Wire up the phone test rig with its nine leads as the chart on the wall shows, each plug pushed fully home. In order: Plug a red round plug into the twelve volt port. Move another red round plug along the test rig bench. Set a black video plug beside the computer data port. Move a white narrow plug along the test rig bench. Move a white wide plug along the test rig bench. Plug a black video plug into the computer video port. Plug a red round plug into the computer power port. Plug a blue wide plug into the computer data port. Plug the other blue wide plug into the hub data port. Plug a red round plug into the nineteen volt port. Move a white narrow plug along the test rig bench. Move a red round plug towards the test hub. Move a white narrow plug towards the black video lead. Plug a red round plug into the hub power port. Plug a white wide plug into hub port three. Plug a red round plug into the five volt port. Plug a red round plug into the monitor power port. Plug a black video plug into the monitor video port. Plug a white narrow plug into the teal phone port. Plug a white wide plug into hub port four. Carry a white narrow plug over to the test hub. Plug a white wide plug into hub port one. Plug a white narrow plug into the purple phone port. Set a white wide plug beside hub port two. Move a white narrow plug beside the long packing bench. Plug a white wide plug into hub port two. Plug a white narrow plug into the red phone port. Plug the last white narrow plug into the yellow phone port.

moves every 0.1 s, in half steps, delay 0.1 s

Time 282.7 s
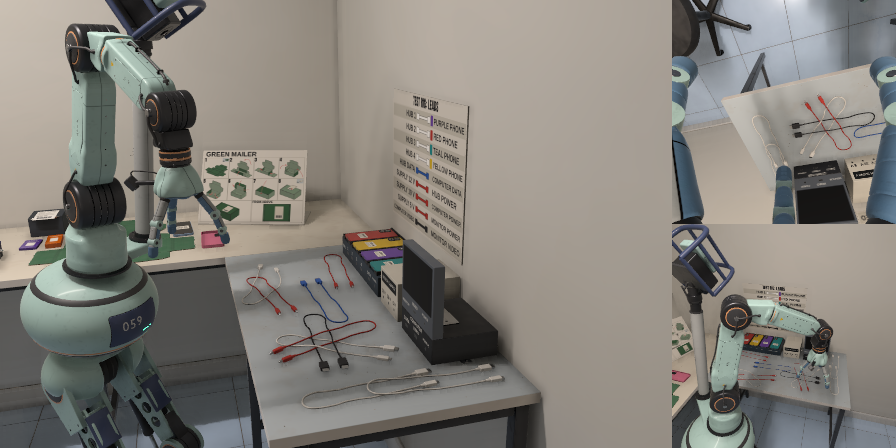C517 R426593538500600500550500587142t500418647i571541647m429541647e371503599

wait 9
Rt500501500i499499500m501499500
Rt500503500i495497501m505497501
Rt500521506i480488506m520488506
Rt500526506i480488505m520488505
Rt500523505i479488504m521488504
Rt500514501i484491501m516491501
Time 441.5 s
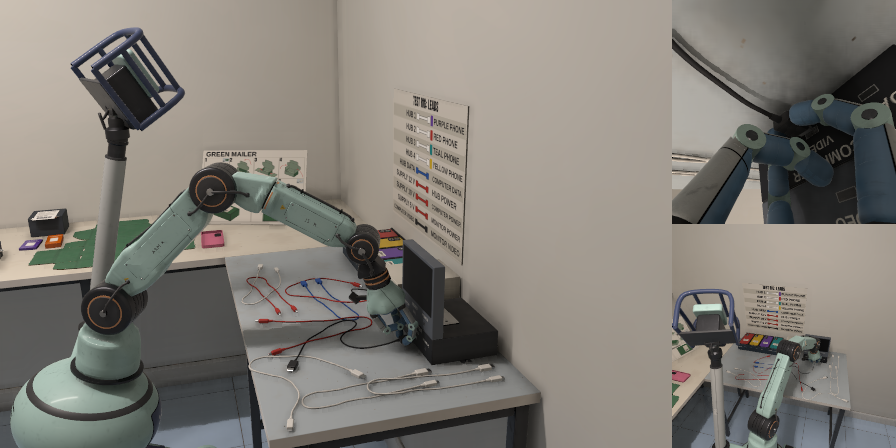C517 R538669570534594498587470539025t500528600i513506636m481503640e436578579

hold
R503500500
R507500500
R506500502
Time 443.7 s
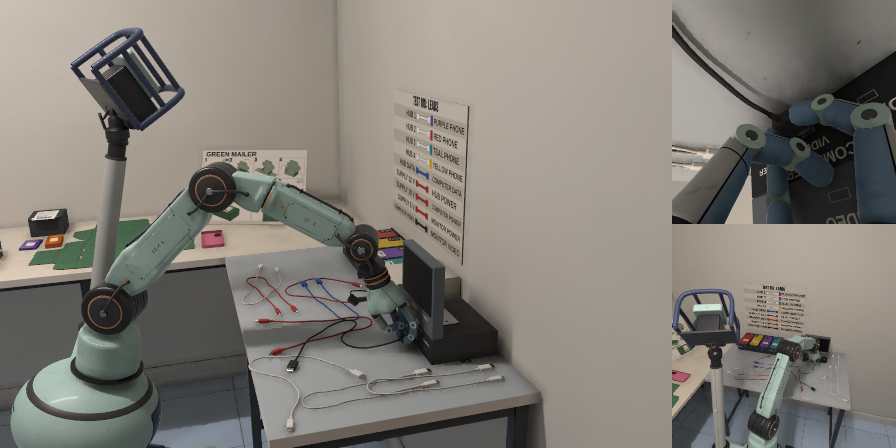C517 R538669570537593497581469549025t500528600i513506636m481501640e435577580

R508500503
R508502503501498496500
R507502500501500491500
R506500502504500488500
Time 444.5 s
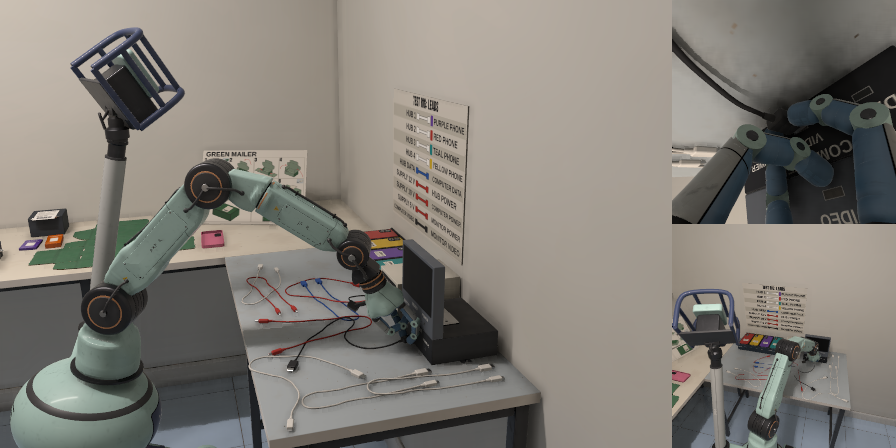C517 R541669571547588498577460550025t500528600i513505635m481500640e434576579

hold
Rt500500503i491497501m512504502
Ri490497498m516502497
hold
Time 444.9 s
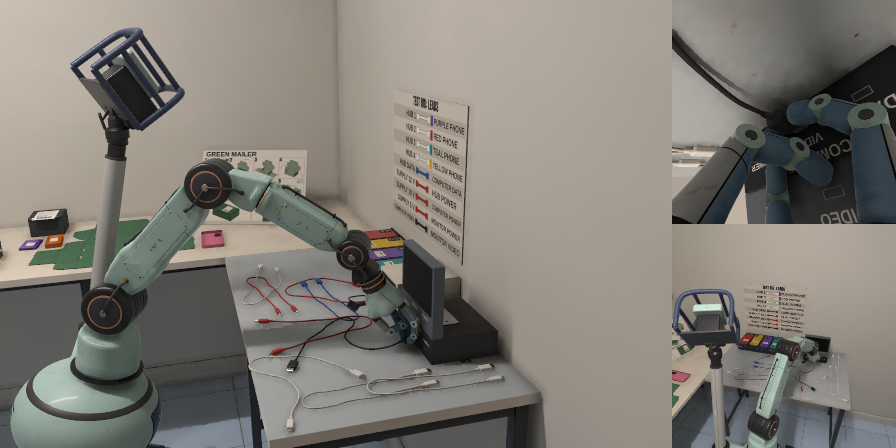C517 R540668570547588498577460550024t500528602i512504638m482500643e434576579

R502500501t500500498i489498495
hold
hold
hold
hold
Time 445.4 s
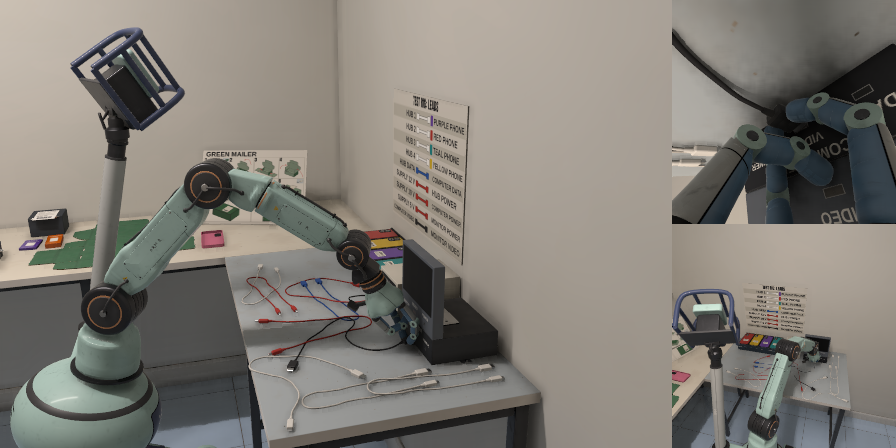C517 R541668570547588498577460550023t500528600i513503639m482500642e434576579

hold
R502498504500500497500
R505496506501500496500
R508496506502500494500
R509498504502500494500
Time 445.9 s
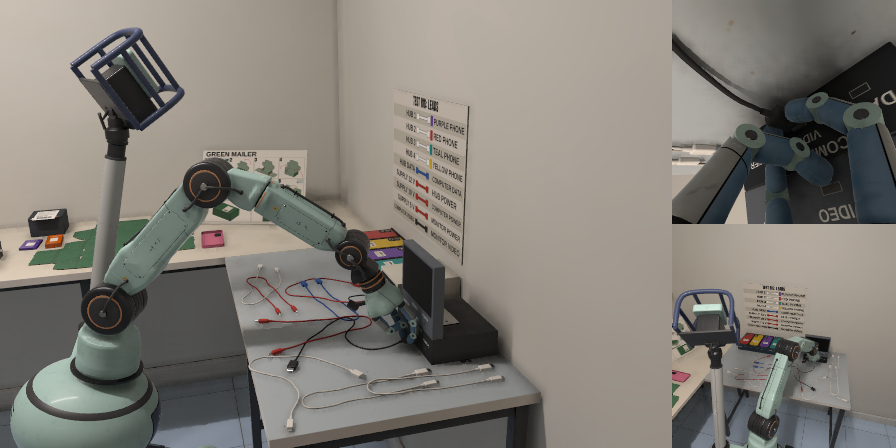C517 R541668571549587499576458549023t500528600i513502638m482498642e433575580

R510500503502500494500
R512500504500500493500
hold
hold
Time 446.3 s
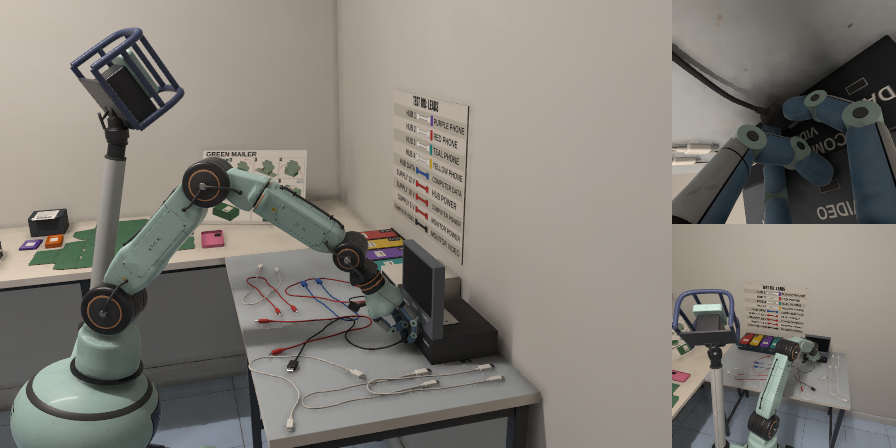C517 R542668571553585499574455549023t500528600i514500638m483496641e433575580

R508500503501500498500
hold
hold
R507500505500504503500
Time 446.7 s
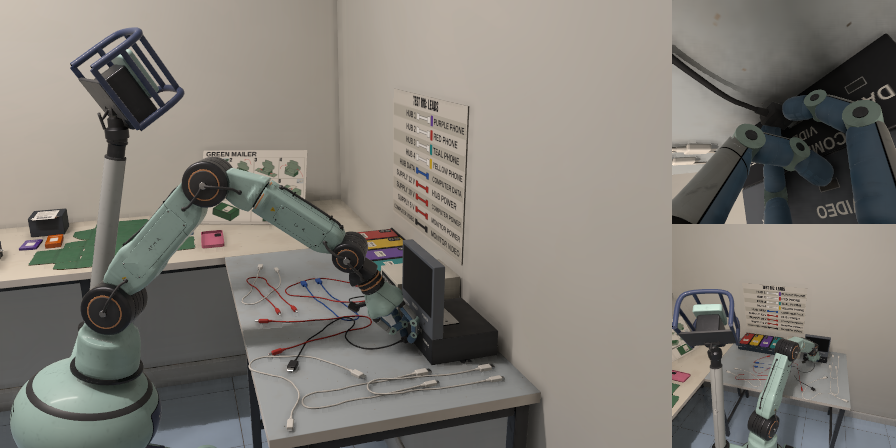C517 R542668571553585500574454549023t500528600i514500638m483496641e433575579

R507500505504508505500
R508500506503510507500
R509500504503510507500
R508500503
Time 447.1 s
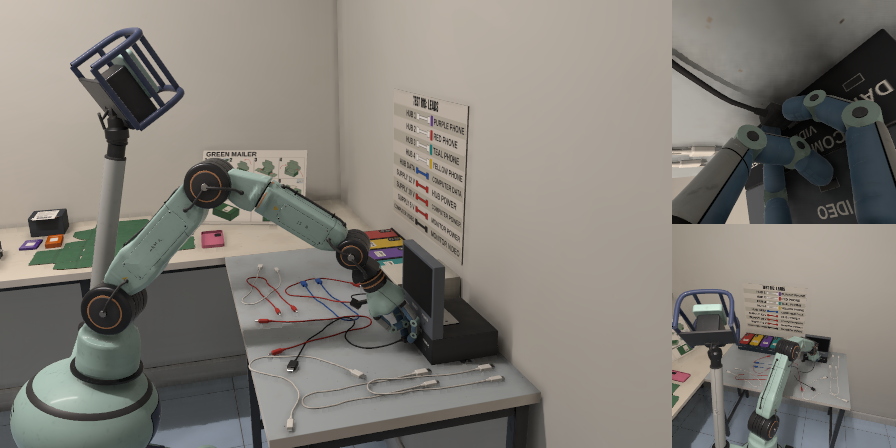C517 R542667571549587498579457543023t500528600i513500638m483496640e434576580

hold
hold
R503500502
R499502502
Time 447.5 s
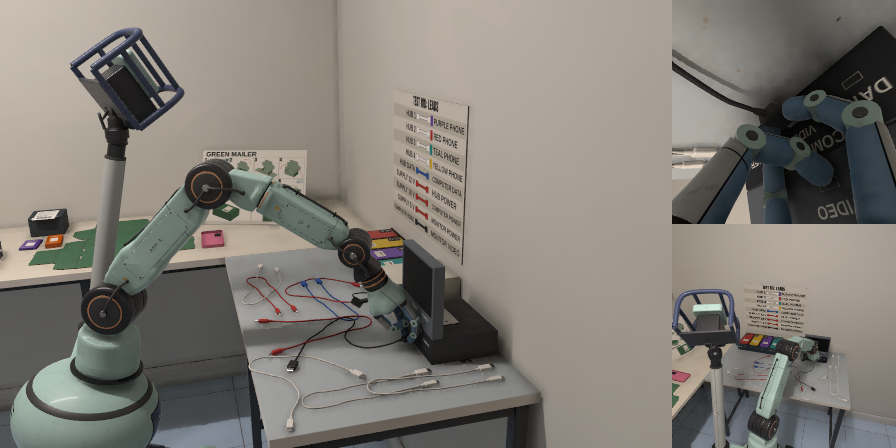C517 R542667571549587498580457542023t500528600i513500638m483496641e434576580

R499502502
hold
hold
R499500502
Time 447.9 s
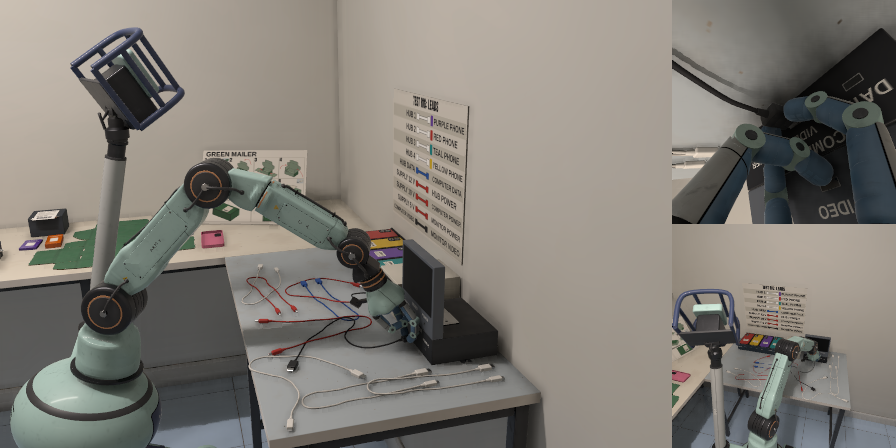C517 R542667571549587498580457542023t500528600i513501638m483497641e433576580

R496500499
hold
R499502502
hold
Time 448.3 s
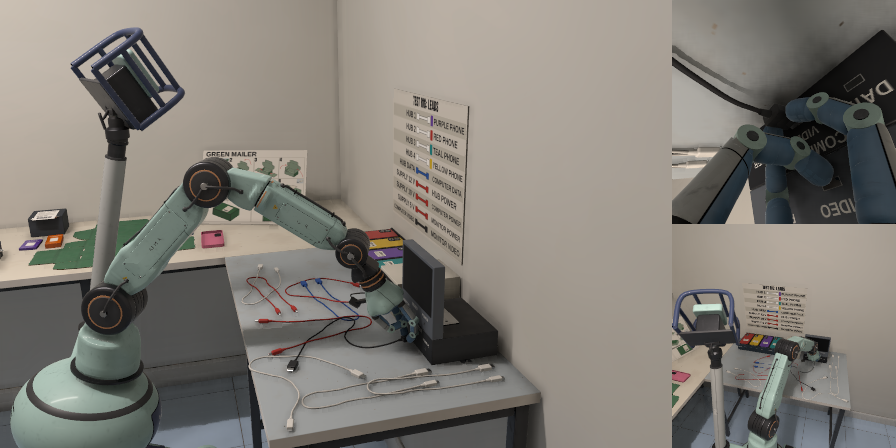C517 R541667571549587498580457542023t500528600i513503639m483499642e433575580

hold
hold
Rt500500501i507505498m493506498
Rt500500502i506506498m495509499
Ri506507498m497512499
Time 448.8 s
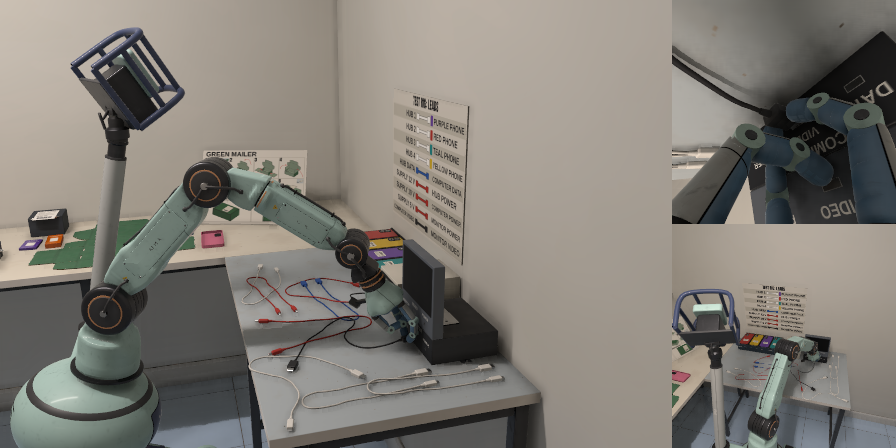C517 R541668571549587498580457542026t500528601i515505638m480501640e433575580

Ri510507501m493512500
Rt500500498i509505503m489509503
Ri506502504m485508505
Rm487505504
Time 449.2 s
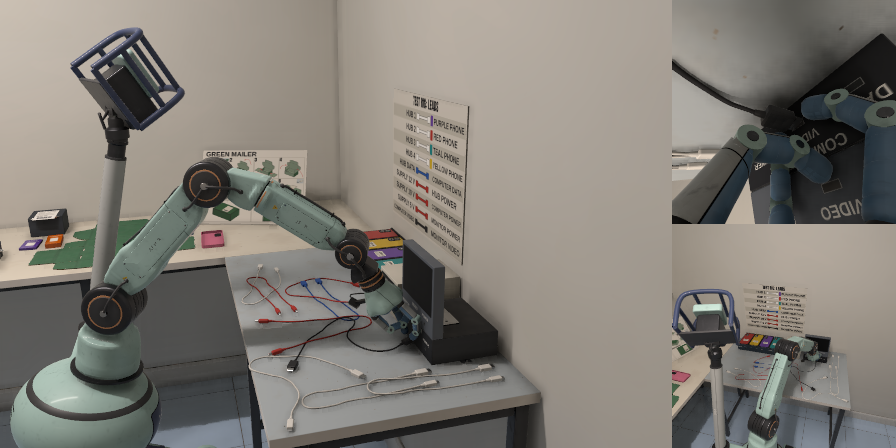C517 R541668571549587498580457542039t500528601i525513639m475508640e433575580

Rm490504504
Rt500500501m495504504
Rm501505504
Rt500500502m506506503
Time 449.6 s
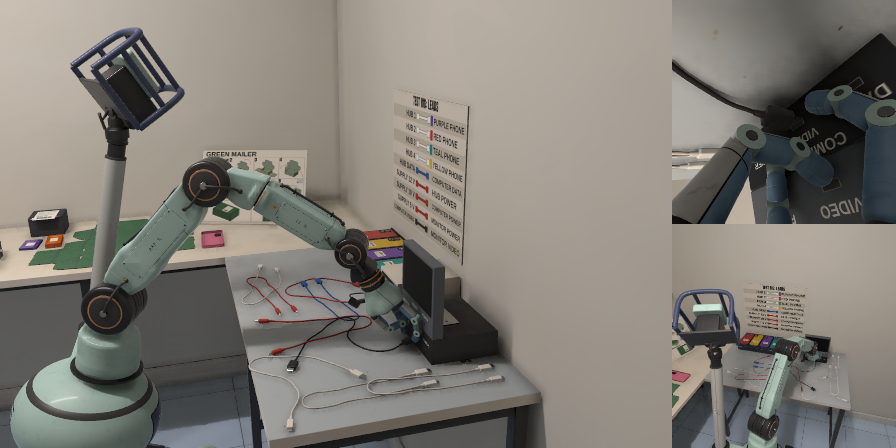C517 R541667571549587498580456542045t500528601i526513641m467508645e433575580

Rm511506500
R503502500m514506496
R500502497503500502500m511507496
R495504494507504505500m504507496
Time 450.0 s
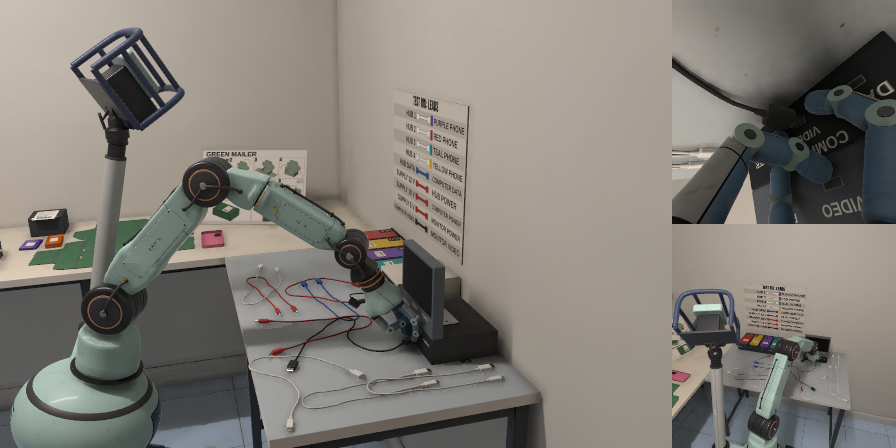C517 R541668571549587498580456541037t500528602i526513641m480510642e433575580

R489508487511508508500m496504498
R484512484517510510500m488499499
R483510483520512510500i499500502m492497503
R483508483520510510500i498500503m500498503
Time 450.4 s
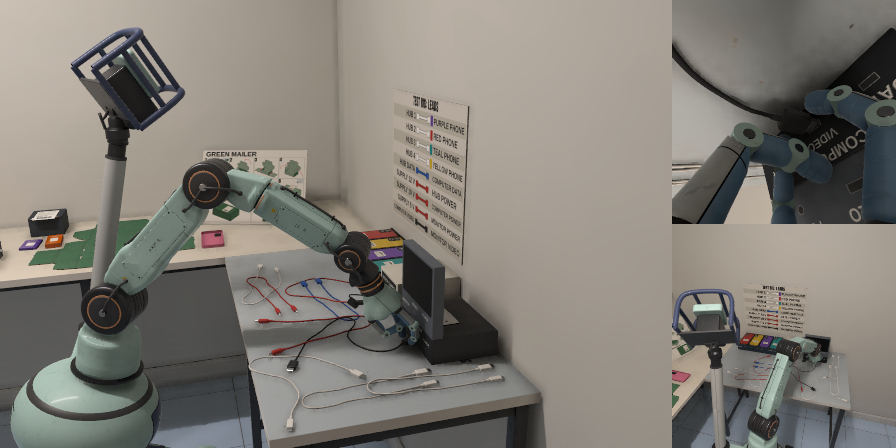C517 R538669568544590504585457532041t500528602i526513641m474512641e433576578

R488508486515508506500i497500503m506499503
R491506491509506504500i498500503m504501503
R495502497m502501503
Ri499500502
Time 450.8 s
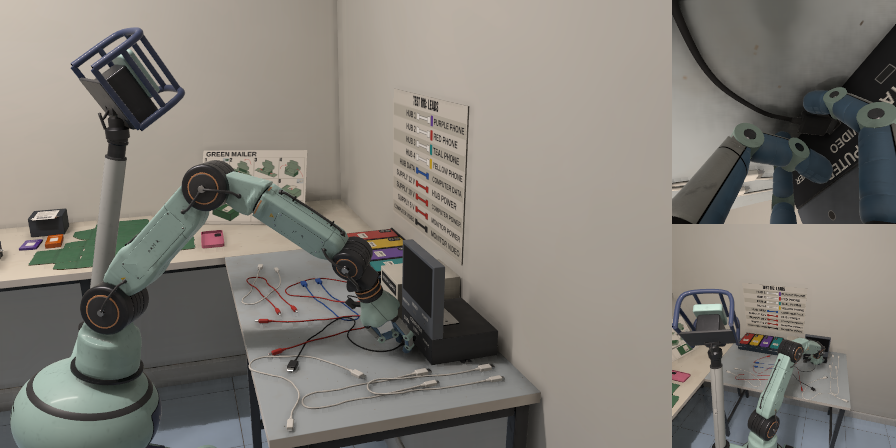C517 R535671566540591511588458522039t500528602i524513645m476513646e434576575

hold
hold
Ri492496501m508496501
hold
Ri491495500m509495500
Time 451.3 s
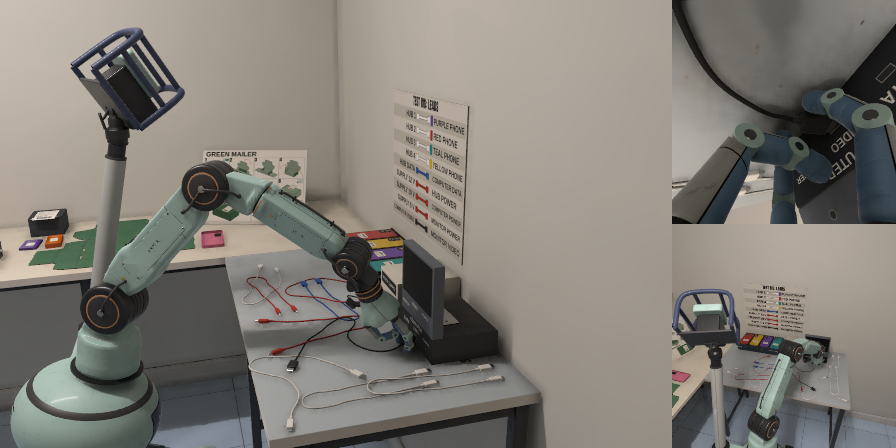C517 R535671566540591510588458523034t500528602i520512647m480511647e434576575

Ri489494498m511494498
Ri489493497m512494497
Ri488493496m510495497
Ri488494496
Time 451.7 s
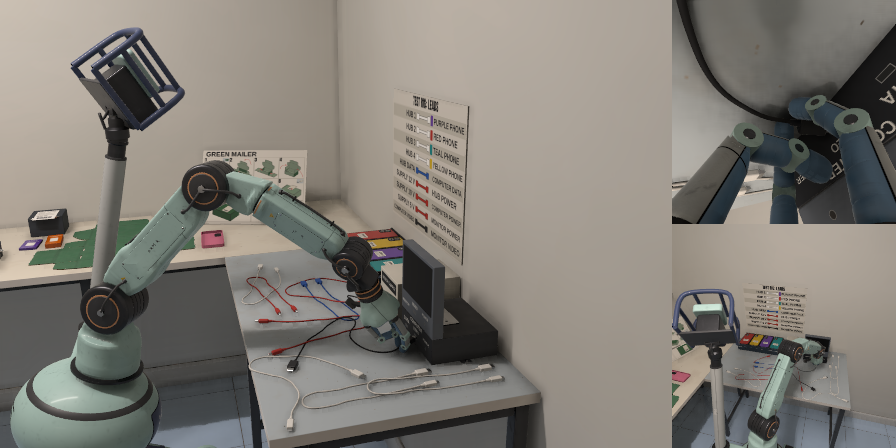C517 R535671566540591510588458523016t500528602i509504646m491506646e434576575

Ri487496495
Ri485497494
Ri484497492m509498496
Ri483498490m514497493
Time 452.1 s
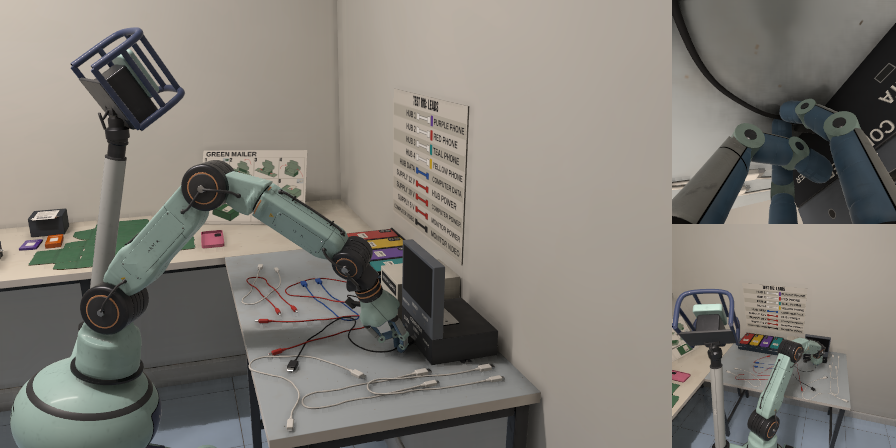C517 R535671566541591510588458523013t500528602i505501646m490503647e434576575

Rt500500498i485501491m519497490
Ri487503493m520499490
Ri487505493m521500489
Ri486505493m522501489
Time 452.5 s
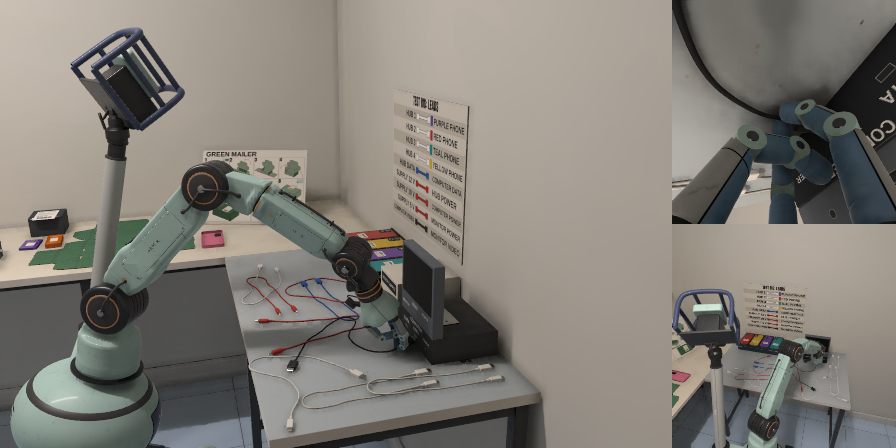C517 R535671566540591510588458523013t500528600i506502645m492504646e434576575

Ri484504492m515498493
R503498502t500500501i482502490m507497496
R507496505i480499488m505496497
R508494506t500500502m505497498
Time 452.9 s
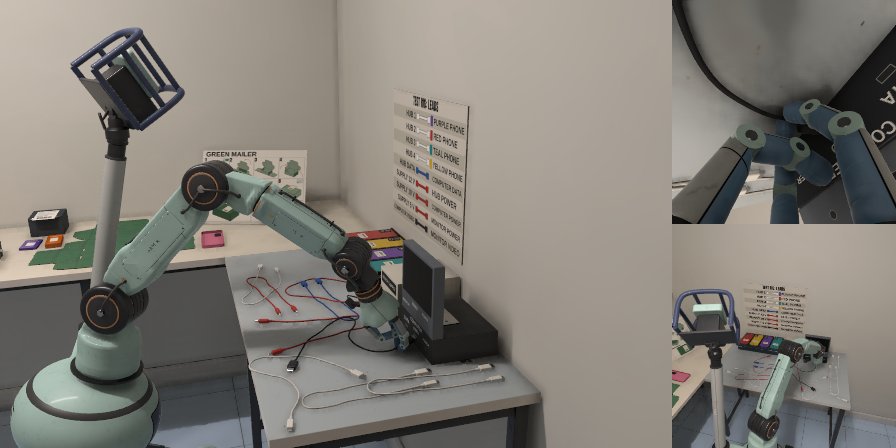C517 R535671566540591510588458523014t500528601i507504645m492506646e434576575

R507492507i480500489m505498498
R507490507
R507490507t500500498i480503490
R507492507i482504491
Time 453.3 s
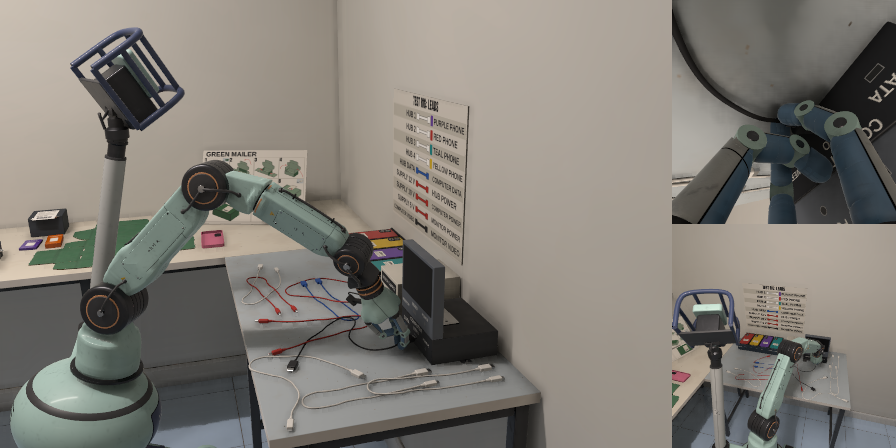C517 R536669568540591510588458523012t500528602i503500643m489501645e433576576

R510494507i483505492
R513494507i485507494
R513496507i487508494
R515498506t500500501i490510496
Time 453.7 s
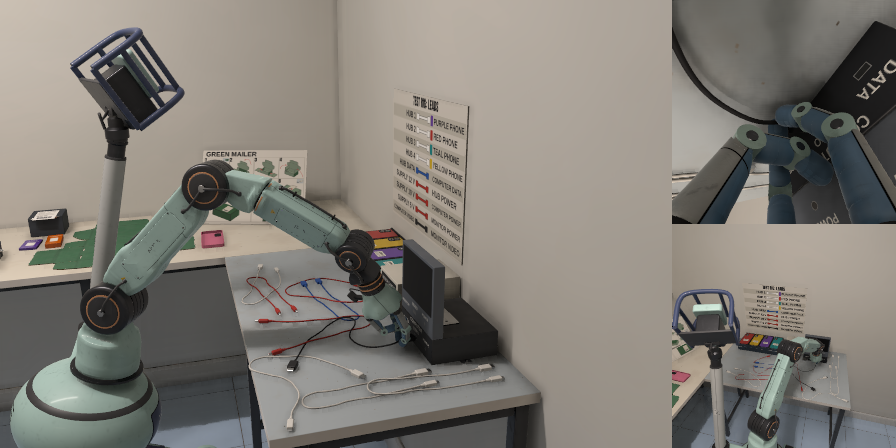C517 R537667569540591510588459523013t500528600i501499643m487500645e434576576

R517500507i493512497
R516500504t500500502i500516502m514504497
R500502500i507520507m518506496
Ri509522509m518506496
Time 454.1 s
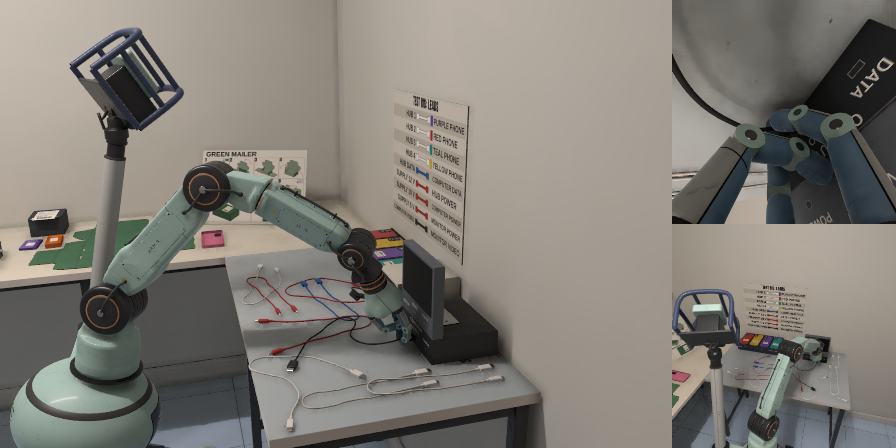C517 R538667569540591510588459523012t500528602i499498639m489499645e434576576

Rt500500498i510522508m520504493
Rm523502489
R508500503i505518505m519502489
Ri502516505m507499495
